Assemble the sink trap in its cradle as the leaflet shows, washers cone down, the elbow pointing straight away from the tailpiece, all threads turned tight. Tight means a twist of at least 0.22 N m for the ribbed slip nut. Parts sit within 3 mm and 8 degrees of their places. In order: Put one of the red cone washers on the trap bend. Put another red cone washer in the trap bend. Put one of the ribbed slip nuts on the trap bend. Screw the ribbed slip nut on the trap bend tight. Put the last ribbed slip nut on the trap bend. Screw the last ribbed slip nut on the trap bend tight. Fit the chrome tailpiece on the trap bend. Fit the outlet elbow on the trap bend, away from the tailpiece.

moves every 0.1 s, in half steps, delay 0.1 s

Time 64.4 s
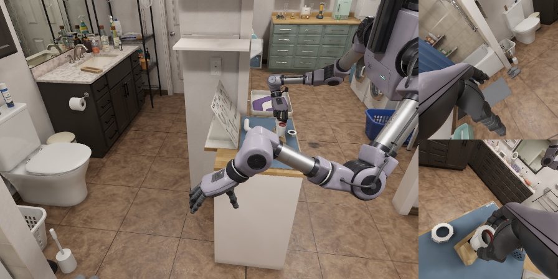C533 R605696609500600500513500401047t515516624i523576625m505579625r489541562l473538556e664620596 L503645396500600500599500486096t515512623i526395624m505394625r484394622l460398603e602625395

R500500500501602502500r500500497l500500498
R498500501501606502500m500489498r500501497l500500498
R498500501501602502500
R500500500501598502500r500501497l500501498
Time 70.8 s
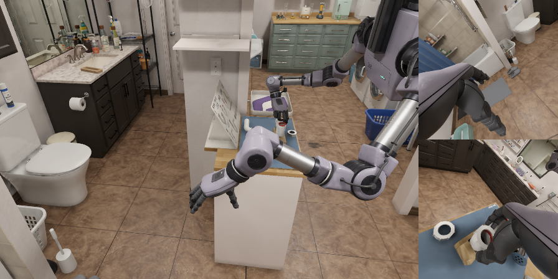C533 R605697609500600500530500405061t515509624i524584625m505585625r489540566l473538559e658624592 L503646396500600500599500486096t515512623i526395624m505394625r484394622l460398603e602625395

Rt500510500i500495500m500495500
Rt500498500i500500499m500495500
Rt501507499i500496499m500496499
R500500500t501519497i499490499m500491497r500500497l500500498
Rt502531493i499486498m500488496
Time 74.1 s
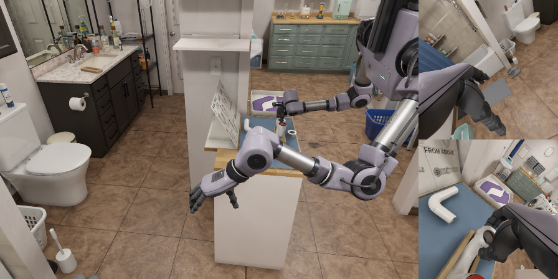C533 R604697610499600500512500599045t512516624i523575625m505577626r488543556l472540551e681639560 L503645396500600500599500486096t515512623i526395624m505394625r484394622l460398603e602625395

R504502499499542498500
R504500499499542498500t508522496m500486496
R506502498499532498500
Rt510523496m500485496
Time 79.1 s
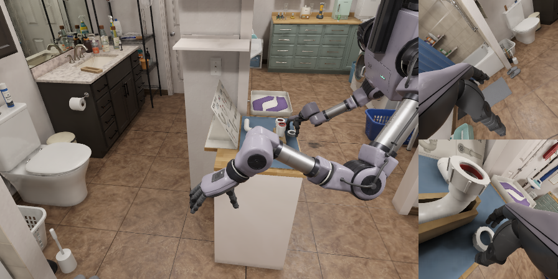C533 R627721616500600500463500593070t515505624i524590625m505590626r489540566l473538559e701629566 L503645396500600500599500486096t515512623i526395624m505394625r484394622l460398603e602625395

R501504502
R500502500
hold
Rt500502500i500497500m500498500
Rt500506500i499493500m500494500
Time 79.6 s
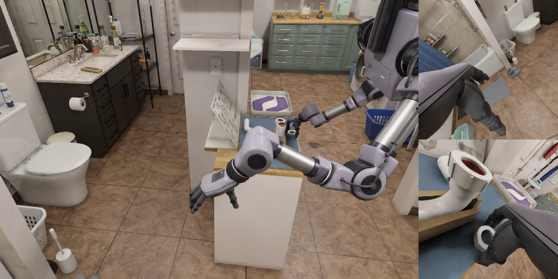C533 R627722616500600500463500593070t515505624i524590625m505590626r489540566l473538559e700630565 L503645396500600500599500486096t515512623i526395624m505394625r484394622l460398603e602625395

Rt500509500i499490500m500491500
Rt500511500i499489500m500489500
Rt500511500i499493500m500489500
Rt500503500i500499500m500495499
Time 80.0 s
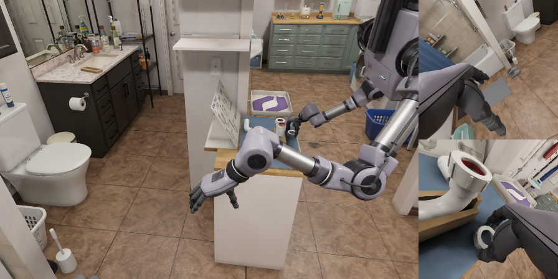C533 R627721616500600500463500593051t514514625i523579625m505579626r489540566l473538559e700630565 L503645396500600500599500486096t515512623i526395624m505394625r484394622l460398603e602625395

Rt501499500i500499500
Rt501507499i500495500m500496499r500500499l500500499
Rt501516497i499491499m500493498r500500497l500500497
Rt501521497i499490499m500491498
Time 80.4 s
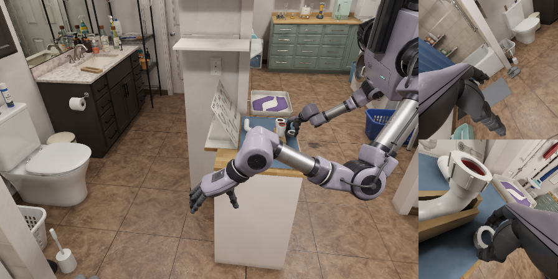C533 R627721616500600500463500593049t515514625i523578625m505576625r489540566l473538559e700630565 L503645396500600500599500486096t515512623i526395624m505394625r484394622l460398603e602625395

Rr500500497
R500496500t502521496i499488498m500489497r500500497l500500498
R500488500l500500498
R501474502r500500497l500500498
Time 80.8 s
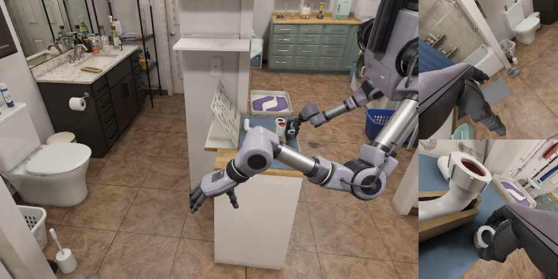C533 R627721616500600500463500593047t514515624i523578625m505576625r489540561l473538555e700630566 L503645396500600500599500486096t515512623i526395624m505394625r484394622l460398603e602625395

R501468502l500501498
R501470502m500490498r500501497l500501498
R500476500
R500488500r500501498l500501498
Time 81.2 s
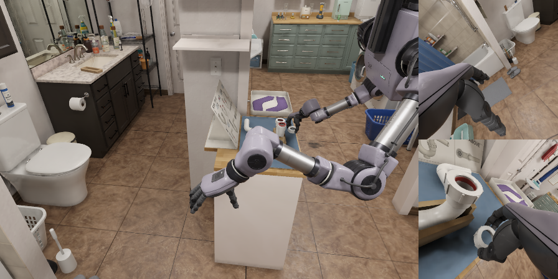C533 R627714616500600500463500593047t514515624i523578625m505576625r488541558l473539553e704626569 L503645396500600500599500486096t515512623i526395624m505394625r484394622l460398603e602625395

hold
Rr500501499
hold
R499498498500498500500
R498494494501494497500
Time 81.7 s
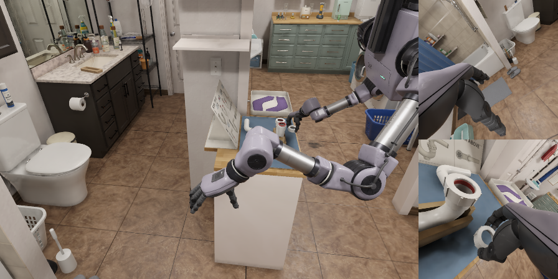C533 R627713616500600500463500593047t514515624i523578625m505576625r488542557l472539551e704626569 L503645396500600500599500486096t515512623i526395624m505394625r484394622l460398603e602625395

R496488489502488493500
R497478478501482489500
R501466470500474487500
R507450464503470489500
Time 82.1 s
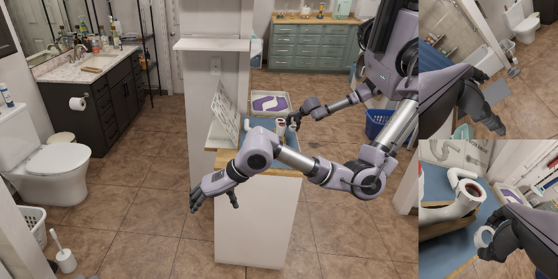C533 R626710612506600501453502588047t514515624i523578625m505576625r488542556l472539551e705625569 L503645396500600500599500486096t515512623i526395624m505394625r484394622l460398603e602625395

R508438460503470491500
R500426454504470492500
R483424455505472496500
R460428460504472499500
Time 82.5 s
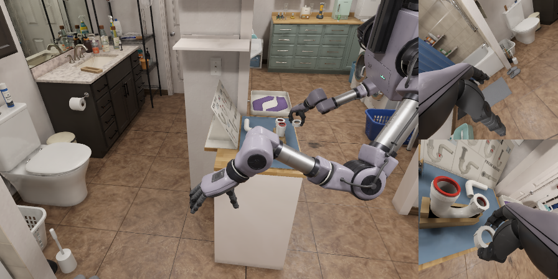C533 R627695603511599507434502575047t514515624i523578625m505576625r488542556l472539551e713618571 L503646396500600500599500486096t515512623i526395624m505394625r484394622l460398603e602625395

R440438469503472501500
R422450475498472507500
R419470472492472509500
R428490465489476510500
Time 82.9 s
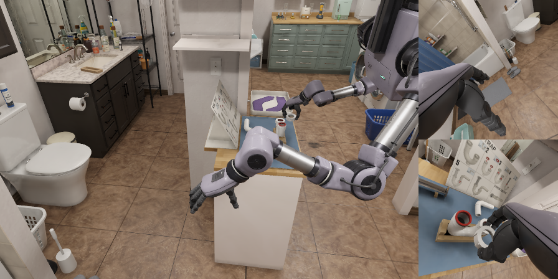C533 R613683597507599509420500560047t514515624i523578625m505576625r488542556l472539551e711619572 L503645396500600500599500486096t515512623i526395624m505394625r484394622l460398603e602625395

R440502458486480509500
R462510462489486506500
R479510473493492504500
R491506486495496504500
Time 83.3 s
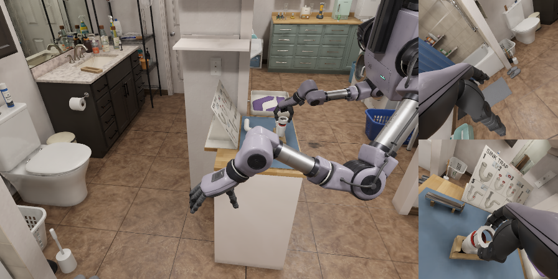C533 R601683588501600502413500549047t514515624i523578625m505576625r488542556l472539551e704627567 L503645396500600500599500486096t515512623i526395624m505394625r484394622l460398603e602625395

hold
hold
hold
R501502502
R503506501
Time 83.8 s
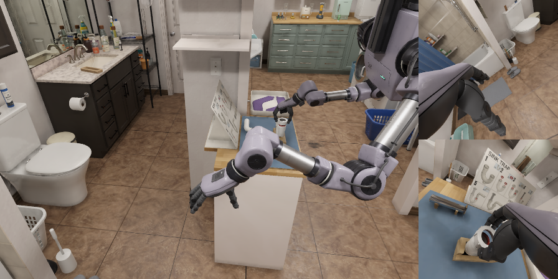C533 R601684587500600500412500548047t514515624i523578625m505576625r488542556l472539551e703628566 L503645396500600500599500486096t515512623i526395624m505394625r484394622l460398603e602625395

R503508501
R500510500
R500512500
R500512500
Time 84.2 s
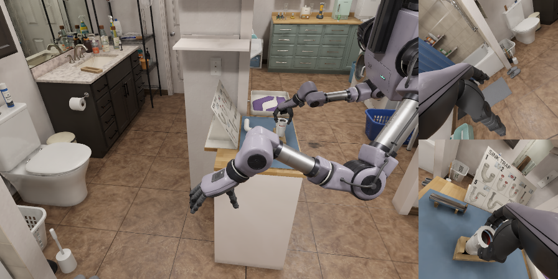C533 R601686587500600500412500548047t514515624i523578625m505576625r488542556l472539551e703629565 L503645396500600500599500486096t515512623i526395624m505394625r484394622l460398603e602625395

R500508500
R500504500500506500500
R500504500500538500500
R500504500500572500500
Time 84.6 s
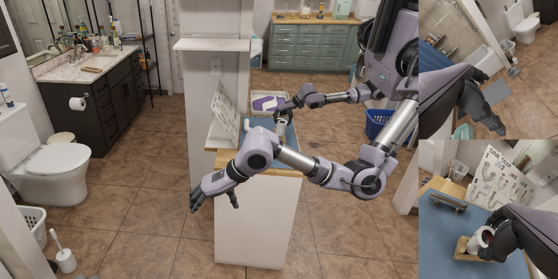C533 R601687587500600500413500549047t514515624i523578625m505576625r488542556l472539551e703629563 L503645396500600500599500486096t515512623i526395624m505394625r484394622l460398603e602625395

R499504498499588498500
R500502500499592498500
R501502502501590497500
R502502499501592497500
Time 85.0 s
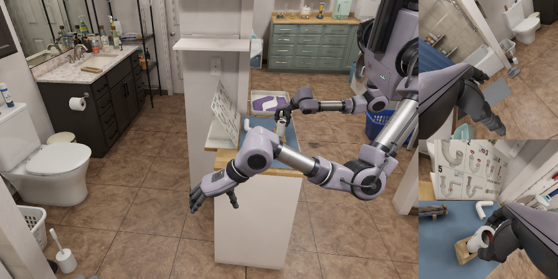C533 R601687587499600499456500590047t514515624i523578625m505576625r488542556l472539551e692639545 L503645396500600500599500486096t515512623i526395624m505394625r484394622l460398603e602625395

R500502500501592497500
R500502500501592497500
R500502500499592498500
R502502499499584498500t502516498i499491499m500493498l500501500
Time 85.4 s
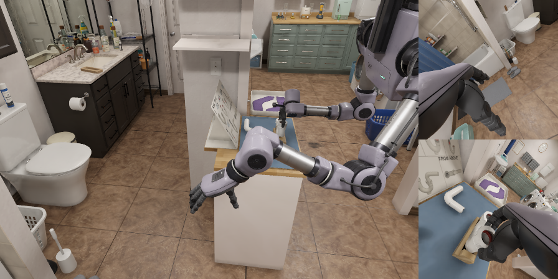C533 R601688588500600500524500597047t514515624i523578625m505576625r488542556l472539551e673643538 L503645396500600500599500486096t515512623i526395624m505394625r484394622l460398603e602625395

R501500502501554497500t501505500i500497500m500497500
R500500500t500499500i500501500m500501500l500499500
Rl500499500
Ri500501500m500501500
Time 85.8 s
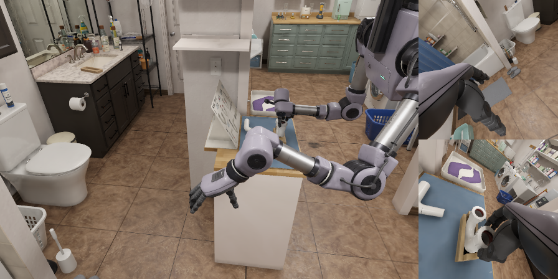C533 R601688588500600501560499580049t514513624i523578625m505576626r488542556l472540551e663644540 L503645396500600500599500486096t515512623i526395624m505394625r484394622l460398603e602625395

Rt501500500i500501500m500501500
Rt501498500i500503500m500503500
Rt501494500i501507500m500508500r500499503l500499502
Rr500499505l500499505
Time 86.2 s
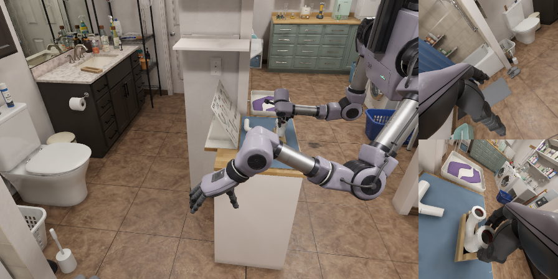C533 R601688588500600500560499580053t514512624i524581625m505579626r488542557l473539551e663644540 L503645396500600500599500486096t515512623i526395624m505394625r484394622l460398603e602625395

Rt500497500i500503500r500498506l500498505
R500500500500494500500r500499505l500499505
R500500500498458501500t500501500i500499500r500499504l500500504
R500502500498422501500r500500503
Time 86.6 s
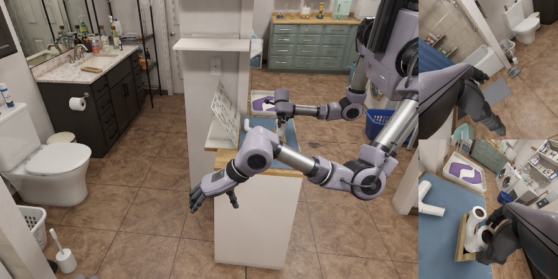C533 R601688588500600500548500588063t515508624i524586625m505585626r489540564l473537558e666644540 L503645396500600500599500486096t515512623i526395624m505394625r484394622l460398603e602625395

R502502499501406502500
R500500500501402502500
R502500499501398502500
R502498499501400502500
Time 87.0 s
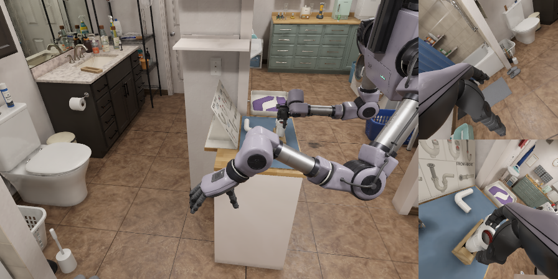C533 R601688588501600500486500599062t515508624i524585625m505585626r489540566l473538559e680642539 L503645396500600500599500486096t515512623i526395624m505394625r484394622l460398603e602625395

R502498499501400502500
R500498500499400503500
R499498498499402503500
R499498498498400501500
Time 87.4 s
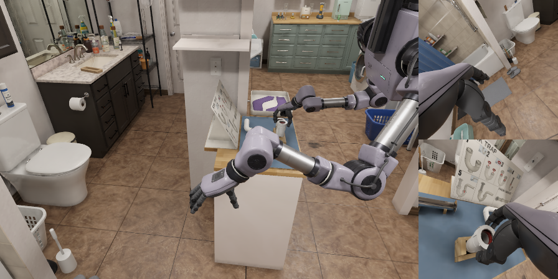C533 R601688588501600501422500563062t515508624i524585625m505585626r489540566l473538559e698634554 L503646396500600500599500486096t515512623i526395624m505394625r484394622l460398603e602625395

R502500499498398501500
R500498500496400501500
R500498500496400501500
R500498500498402501500
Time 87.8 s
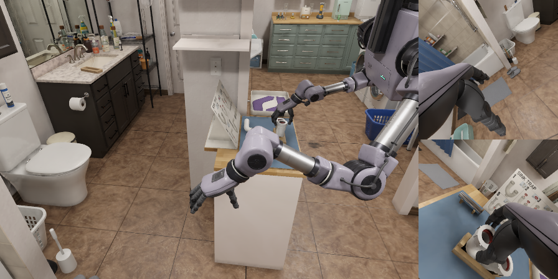C533 R601688587501600501400501492062t515508624i524585625m505585626r489540566l473538559e704619581 L503646396500600500599500486096t515512623i526395624m505394625r484394622l460398603e602625395

R500498500498404501500
R500498500497404499500
R500498500497404499500
R499496498496402499500
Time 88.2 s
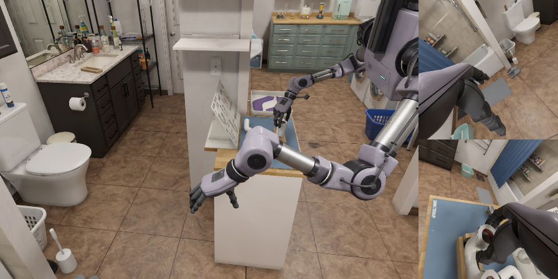C533 R601688588500600502432501427062t515508624i524585625m505585626r489540566l473538559e692608599 L503646396500600500599500486096t515512623i526395624m505394625r484394622l460398603e602625396

R499496498496400499500
R497498499497402499500
R499498498499436498500
hold
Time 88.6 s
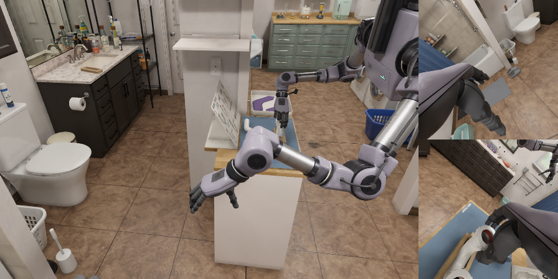C533 R601688587499600500495500400062t515508624i524585625m505585626r489540566l473538559e677619595 L503645396500600500599500486096t515512623i526395624m505394625r484394622l460398603e602625396

R503500501499496498500
hold
hold
Rt500502500i500499500m500498500
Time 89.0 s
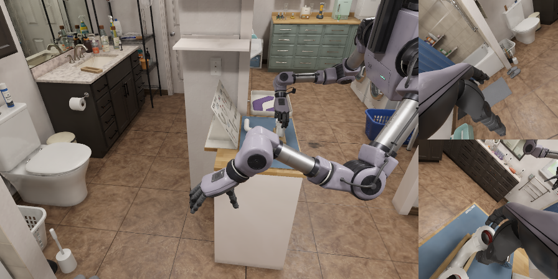C533 R601687587500600500500500400062t515508624i524585625m505585626r489540566l473538559e674621594 L503646396500600500599500486096t515512623i526395624m505394625r484394622l460398603e602625395

Rt500505500i500495500m500495500
Rt500508500i499492500m500492500
Rt500510500i499490500
Rt500504500i500495500m500495500
Ri500499500m500498499
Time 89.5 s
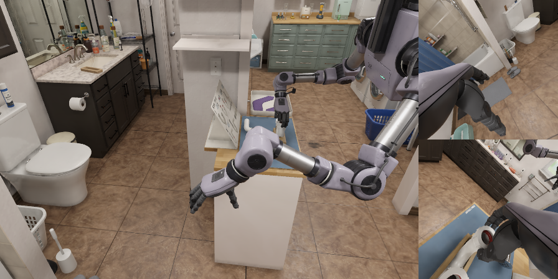C533 R601687587500600500500500400050t515514624i523579625m505579626r489540566l473538559e674621594 L503645396500600500599500486096t515512623i526395624m505394625r484394622l460398603e602625395

Rt501511498i500496499m500495498r500500498l500500498
Rt502519497i499492499m500491498r500500497
R500500500500504500500t502520497i499491499m500490498l500500497
R500500500500538500500t501521497i499489499m500488498r500500497
R498500501502578499500m500488497r500500497l500500498
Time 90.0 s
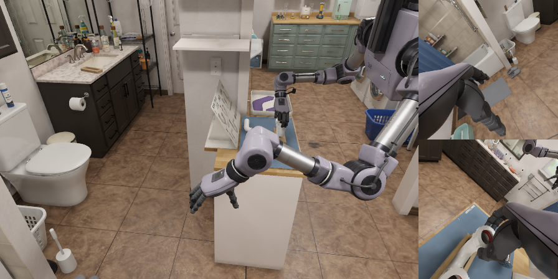C533 R601687587500600500494500400047t515515624i523577625m505579625r489540563l473538557e677619595 L503645396500600500599500486096t515512623i526395624m505394625r484394622l460398603e602625395

R501500502500596500500l500500498
R501502502501598502500t503520496r500500497l500500498
R501502502501598502500
R500502500501596502500r500501497l500501498
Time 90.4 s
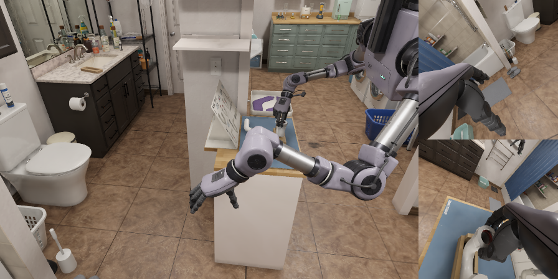C533 R601688587501600500431501427047t514516624i523577625m505579625r489540559l473538554e692608600 L503645396500600500599500486096t515512623i526395624m505394625r484394622l460398603e602625395

R502502499501598502500
R502502499501598502500
R500502500501602502500r500501499l500501498
R500502500503600501500
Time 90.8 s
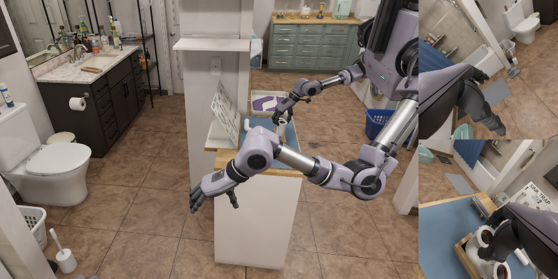C533 R601688587501600499401500484047t514516624i523577626m505578625r488541557l473539553e702614589 L503646396500600500599500486096t515512623i526395624m505394625r484394622l460398603e602625395

R500502500502600499500
R500502500502600499500
R501502502504600499500
R500502500502598499500
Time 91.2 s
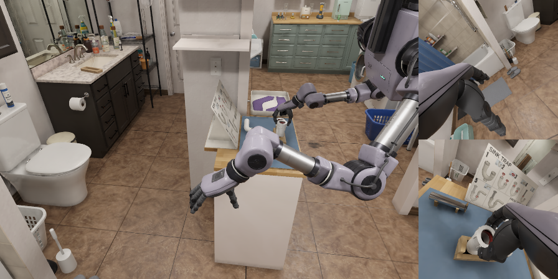C533 R601688588500600499417500556047t514516624i523576626m505578625r488542556l472539551e702631561 L503646396500600500599500486096t515512623i526395624m505394625r484394622l460398603e602625395

R500502500502600499500
R502502499501602497500
R502502499501600497500
R500502500501602497500
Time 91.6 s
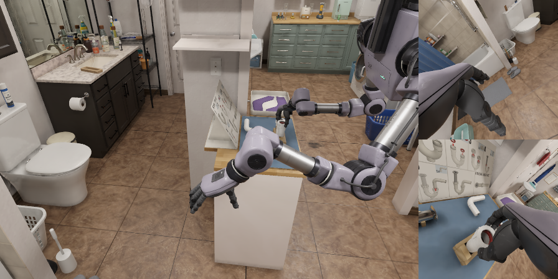C533 R601688588499600499477500597047t514515624i523576626m505578625r488542556l472539551e686641542 L503645396500600500599500486096t515512623i526395624m505394625r484394622l460398603e602625395

R500502500501600497500
R500500500499596498500t503518497i499492499m500490498r500501499l500501500
R502500499499568498500t501508499i500497499m500496499r500501500
Rt500499500i500501500m500501500r500499500l500499500
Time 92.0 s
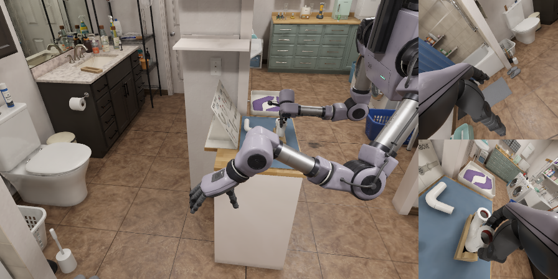C533 R601688588499600500549501587047t514515624i523576626m505578625r488542556l472540551e667644539 L503645396500600500599500486096t515512623i526395624m505394625r484394622l460398603e602625395

Rr500499501l500499500
R500500500499502498500i500501500m500501500
Rt501500500i500501500m500501500
Rt500498500i500503500m500502500
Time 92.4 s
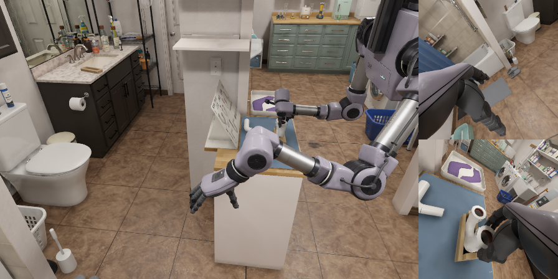C533 R601688588500600500560500580051t514513624i523577625m505580625r488542557l472539551e663644540 L503646396500600500599500486096t515512623i526395624m505394625r484394622l460398603e602625395

Rt500495500i501507500m500505500r500500502l500500502
Rt501495500m500505500r500499505l500499504
Rt501497500m500503500r500498506l500499505
R500500500500496500500r500499505l500499505
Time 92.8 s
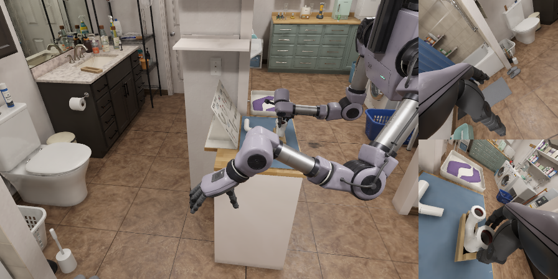C533 R601688588500600500560500580060t514509624i524584625m505584625r488542559l473539553e663644541 L503645396500600500599500486096t515512623i526395624m505394625r484394622l460398603e602625395

R500500500500466500500r500499504l500499504
R500500500500426500500r500500503
R502502499500406500500t500501500l500500502
R500500500500400500500
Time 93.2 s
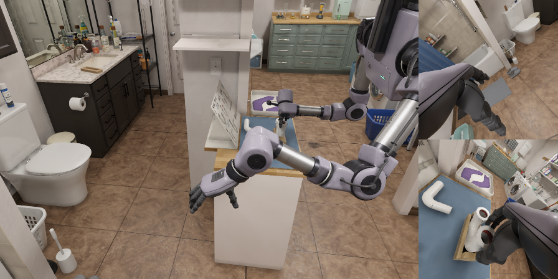C533 R601688588500600500536500593062t515508624i524585625m505585625r489540565l473537558e670644539 L503645396500600500599500486096t515512623i526395624m505394625r484394622l460398603e602625395

R498500501501400502500
R500500500501400502500
R502498499499400503500
R500498500499400503500
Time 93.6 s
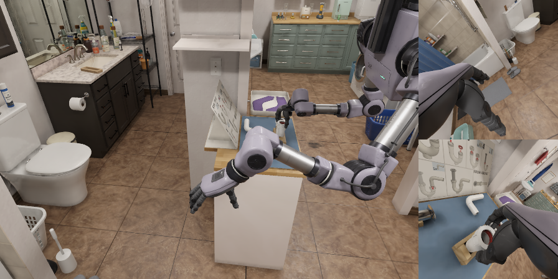C533 R601688588501600500462500593061t515509624i524585625m505585625r489540566l473538560e689640543 L503645396500600500599500486096t515512623i526395624m505394625r484394622l460398603e602625395

R500498500499402503500
R499500498499400503500
R499498498499398503500
R500498500498400501500
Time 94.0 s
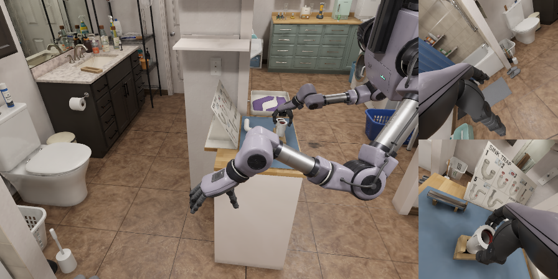C533 R601688587501600501409500541061t515509624i524585625m505585625r489540566l473538560e703628566 L503646396500600500599500486096t515512623i526395624m505394625r484394622l460398603e602625395

R500498500498402501500
R500498500498402501500
R500498500498406501500
R501498502497408499500
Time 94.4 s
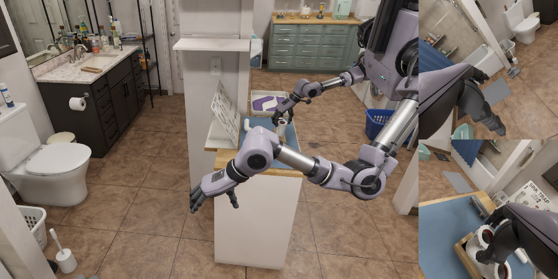C533 R601688587500600502408501460061t515509624i524585625m505585625r489540566l473538560e697610596 L503646396500600500599500486096t515512623i526395624m505394625r484394622l460398603e602625395

R500498500497404499500
R497498499496402499500
R497498499496400499500
R499498498497402499500
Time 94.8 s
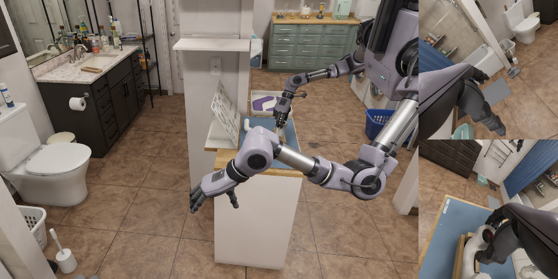C533 R601688587500600501451501413061t515509624i524585625m505585625r489540566l473538560e686612599 L503646396500600500599500486096t515512623i526395624m505394625r484394622l460398603e602625396

R499498498499426498500
R499498498499466498500
hold
hold
